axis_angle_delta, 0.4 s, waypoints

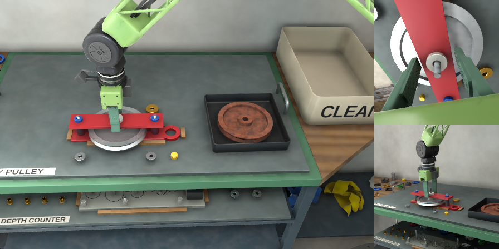R 967 94 67, 0 0 -100, 39 -92 0, 58. Camera 567 758 775, 21 -70 -68, -94 -33 4

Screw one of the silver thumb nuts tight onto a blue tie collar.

position: -0.1 0.0 1.1; rotation: -0.49 0.84 -0.24 0.1; gripper: 6.5
